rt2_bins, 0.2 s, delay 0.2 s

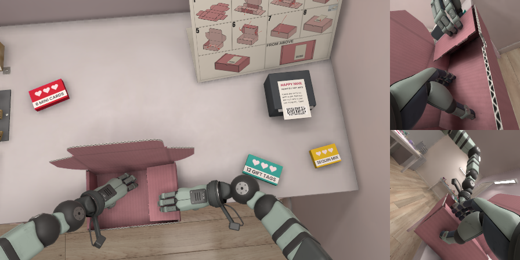R 499 -75 863, -4 56 -83, -6 83 56, 47, tips 13 10 104, 18 69 105, 4 70 105, -10 69 103. L 540 67 813, 2 -1 -100, -64 77 -2, 79, tips 12 6 104, 18 -85 105, 3 -86 105, -11 -85 103. Base. Camera 453 -122 1785, 26 -2 -97, -6 -100 1

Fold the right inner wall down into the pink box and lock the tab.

0 128 128 128 128 128 128 106 128 128 128 128 128 128 128 128 128 128 127 128 128 128 128 128 128 128 9 128 128 128 128 128 128 128 128 128 128 128 128 128 128 128
